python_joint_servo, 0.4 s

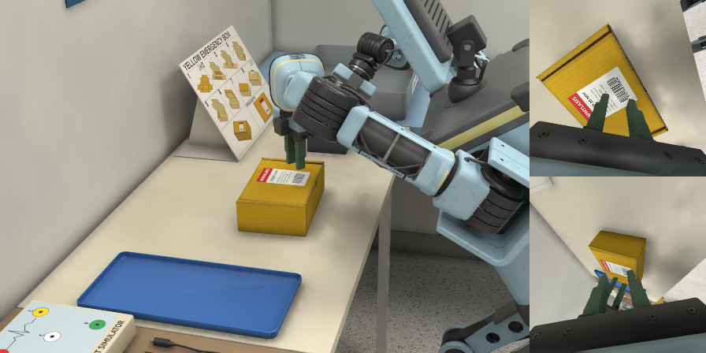R joints 147 72 -94 131 -77 52 -43, 464 -187 1018, 42 60 -68, -83 -5 -56, 30. L joints 153 7 -108 82 -58 81 116, 509 -15 971, -1 -1 -100, -74 67 0, 30. Torso joints 318. Base. Camera 85 1540 1690, 28 -86 -42, -96 -29 -4
right.servo_j([2.561, 1.255, -1.644, 2.281, -1.341, 0.907, -0.751])
right.gripper.move(0.030)
left.servo_j([2.662, 0.121, -1.879, 1.440, -1.017, 1.419, 2.032])
left.gripper.move(0.030)
torso.move(0.318)
base.move(0.000, 0.000, 0.000)

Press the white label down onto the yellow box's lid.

right.servo_j([2.557, 1.256, -1.646, 2.284, -1.346, 0.905, -0.750])
left.servo_j([2.688, 0.426, -1.778, 1.668, -1.089, 1.479, 1.941])
torso.move(0.319)
